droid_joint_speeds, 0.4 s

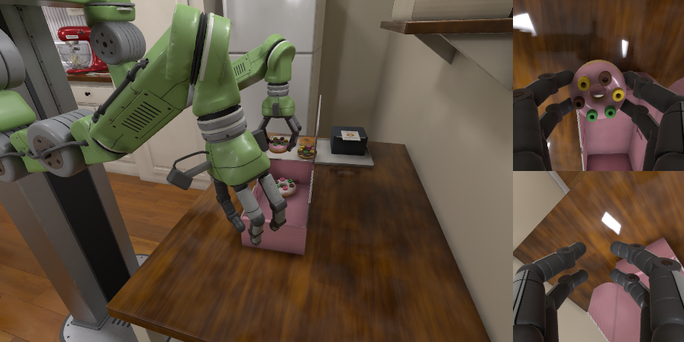R joints 8 6 84 34 125 144 -23, 596 -263 175, 24 0 -97, -73 66 -18, 26, tips 18 -21 147, 18 21 146, -18 21 147, -18 -21 147. L joints -4 9 81 27 116 152 -62, 574 165 122, 3 0 -100, 100 -4 3, 52, tips 18 34 146, 18 -34 146, -18 -34 146, -18 33 147. Torso joints 618. Base. Camera 669 -565 444, -20 85 -49, 98 21 -3

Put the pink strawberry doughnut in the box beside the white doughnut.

[0.00, 0.00, 0.00, 0.00, 0.00, 0.00, 0.00, 0.80, 0.000, 0.000, 0.000, 0.000, 0.000, 0.000, 0.000, 0.000, 0.000, 0.000, 0.000, 0.000, -0.51, 0.40, -0.58, 0.21, 0.06, -0.14, 0.65, 0.71, 0.000, 0.000, 0.000, 0.000, 0.000, 0.000, 0.000, -0.002, 0.000, 0.000, 0.000, 0.000, 0.000, 0.000, 0.000, 0.000]
